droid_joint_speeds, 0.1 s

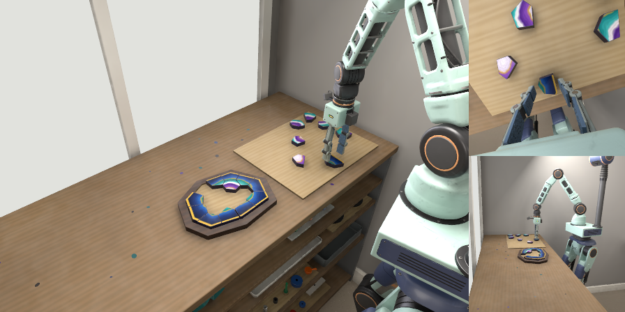R joints 28 31 -8 124 9 26 -26, 351 -227 59, -1 0 -100, -29 -96 0, 57. Torso joints 433. Base. Camera 41 708 754, 49 -63 -61, -79 -61 -1

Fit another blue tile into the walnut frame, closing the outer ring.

[0.03, 0.10, 0.03, 0.00, 0.02, -0.10, -0.02, 0.58, 0.000, 0.000, 0.000, 0.00]
